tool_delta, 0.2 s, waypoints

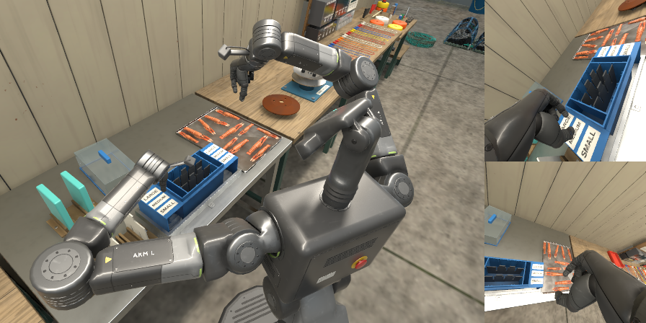R 22 444 784, 1 100 0, -41 0 91, 19, tips 15 23 124, 15 71 125, 7 44 75, -10 40 66, -21 39 59. L -211 721 642, 3 100 4, 35 3 -94, 10, tips 15 -29 124, 15 -65 125, 7 -43 74, -10 -40 66, -22 -39 60. Base. Camera 1753, 5 68 73, 100 -7 0

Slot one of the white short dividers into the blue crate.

R500500500t500500500i500500500m500500500r500500500l500500500 L479511497498500521500t500500500i500500500m500500500r500500500l500500500 B500500500
